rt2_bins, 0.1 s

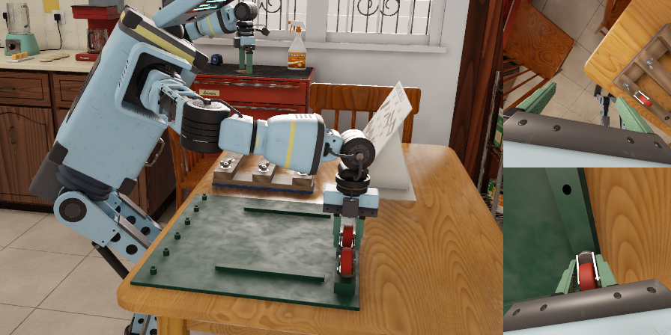R 430 -677 810, -1 0 -100, 91 -42 -1, 33. L 449 377 1020, 1 0 -100, 0 -100 0, 110. Base. Camera -22 -1631 1338, 23 92 -33, 97 -24 2

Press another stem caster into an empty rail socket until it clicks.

0 128 128 128 128 128 128 210 128 128 128 128 128 128 0 128 128 128
